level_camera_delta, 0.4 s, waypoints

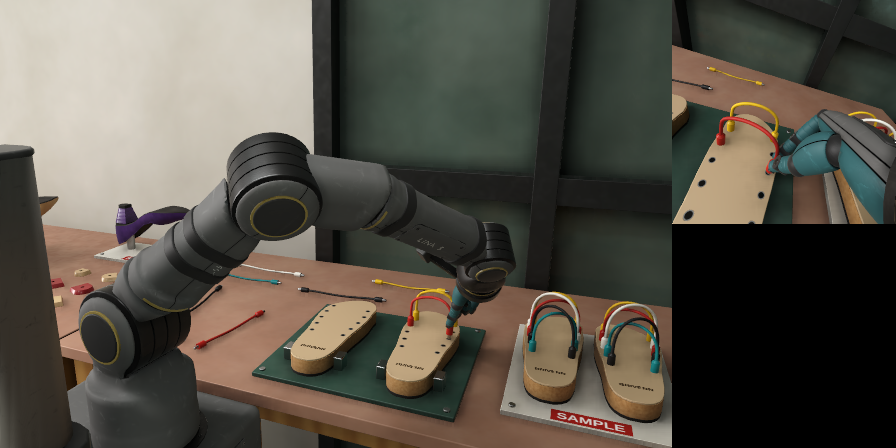R 188 379 823, -35 89 29, 64 0 77, 0, tips 12 34 106, 13 47 106, 5 37 57. Base. Camera 454, 0 26 97, 100 1 0

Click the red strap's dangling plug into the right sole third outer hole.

R498508501500500500501t502512496i503486495m500500500 B500500500
